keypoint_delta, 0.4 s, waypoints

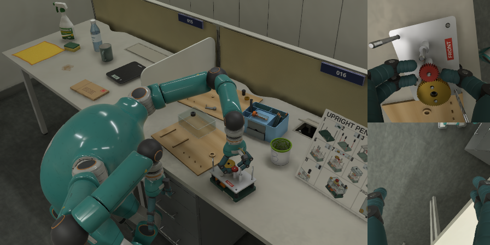R -146 970 874, 0 100 0, 28 0 96, 126, tips 0 -75 146, 12 74 147, -12 74 147. L 122 1100 1166, 2 100 -2, -93 1 -36, 32, tips 0 25 130, 12 -24 131, -12 -24 131. Base. Camera 1196, -4 59 81, 100 7 0

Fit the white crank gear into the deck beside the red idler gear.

L500473500t500500500i500500500m500500500 B500500500
